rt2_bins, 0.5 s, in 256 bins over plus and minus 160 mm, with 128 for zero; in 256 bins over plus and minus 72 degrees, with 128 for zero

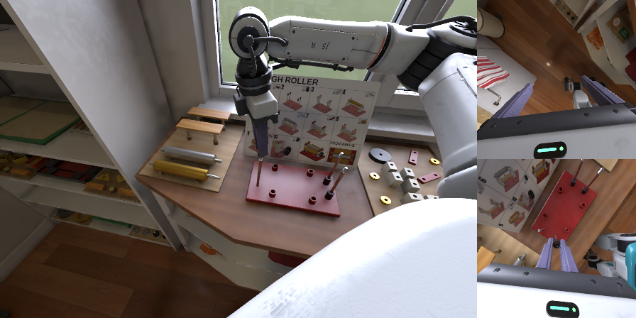R 422 -273 1044, -5 -17 -98, -95 31 0, 18. L 360 340 1063, 0 0 -100, 13 -99 0, 128. Head -30 45. Camera 141 -41 1363, 61 -35 -71, -50 -87 0

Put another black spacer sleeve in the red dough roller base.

0 128 128 83 129 128 128 255 128 128 128 128 128 128 0 128 128
